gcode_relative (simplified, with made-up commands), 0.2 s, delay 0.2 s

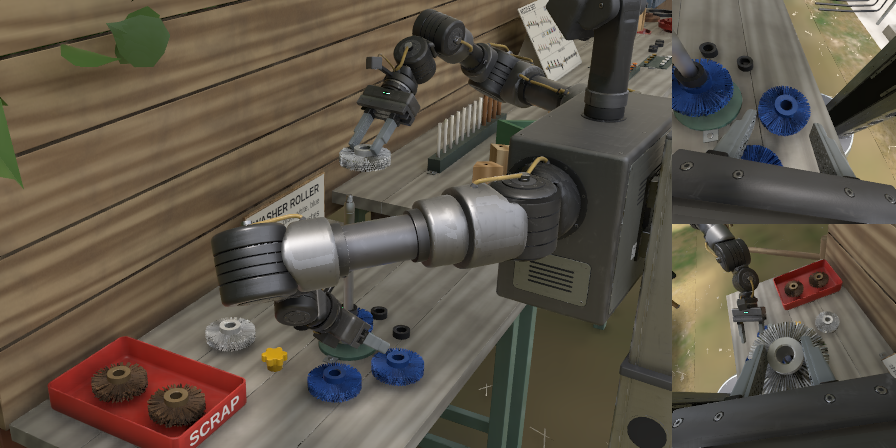R 496 -7 397, 7 76 -65, 100 -9 0, 41. L 364 180 108, -24 -72 -65, -95 31 0, 66. Camera -326 1299 914, 51 -76 -41, -83 -56 0

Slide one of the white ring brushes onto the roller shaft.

T1 G91 G1 X-5.7 Y24.8 Z-14.3 A0.0 B0.0 C0.0 S31.1
T2 G91 G1 X-0.5 Y0.1 Z0.3
